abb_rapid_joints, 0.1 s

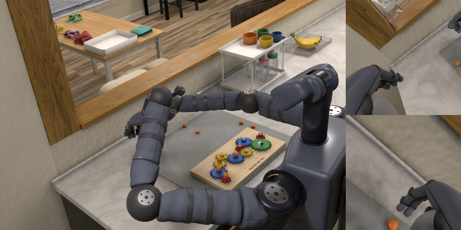R joints 85 13 -93 39 -112 53 -142, 787 -160 47, 0 0 -100, 100 -7 0, 32, tips 15 23 124, 23 70 126, 6 70 125, -10 40 66, -21 39 60. L joints 104 42 -68 104 77 -95 51, 540 159 320, 0 0 -100, -99 13 0, 96, tips 15 12 123, 21 -106 124, 4 -106 125, -13 -107 122, -28 -104 102. Torso joints 719. Base. Camera -274 998 1109, 55 -66 -52, -80 -59 -10
T_ROB_R: MoveAbsJ [85.5,13.4,-92.6,38.8,-111.8,53.0,-142.1], vmax, fine, tool0;
T_ROB_R: g_MoveTo 31.7;
T_ROB_R: Set_thumb [15.0,23.4,124.2];
T_ROB_R: Set_index [23.5,70.3,125.6];
T_ROB_R: Set_middle [5.9,70.0,125.2];
T_ROB_R: Set_ring [-9.8,40.5,66.0];
T_ROB_R: Set_little [-21.4,38.6,60.0];
T_ROB_L: MoveAbsJ [103.6,42.5,-68.0,103.7,77.2,-95.3,50.9], vmax, fine, tool0;
T_ROB_L: g_MoveTo 96.0;
T_ROB_L: Set_thumb [15.1,12.0,123.1];
T_ROB_L: Set_index [21.1,-105.7,124.2];
T_ROB_L: Set_middle [4.0,-106.2,125.3];
T_ROB_L: Set_ring [-12.5,-106.9,121.5];
T_ROB_L: Set_little [-28.1,-104.4,102.2];
Set_torso [719.5];
Set_base [0.0,0.0,0.0];

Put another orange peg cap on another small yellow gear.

T_ROB_R: MoveAbsJ [84.3,13.0,-92.9,37.9,-112.1,51.7,-142.0], vmax, fine, tool0;
T_ROB_R: g_MoveTo 22.9;
T_ROB_R: Set_thumb [14.9,27.3,124.2];
T_ROB_R: Set_index [23.5,64.3,125.6];
T_ROB_R: Set_middle [5.9,65.0,125.2];
T_ROB_R: Set_little [-21.2,38.6,60.0];
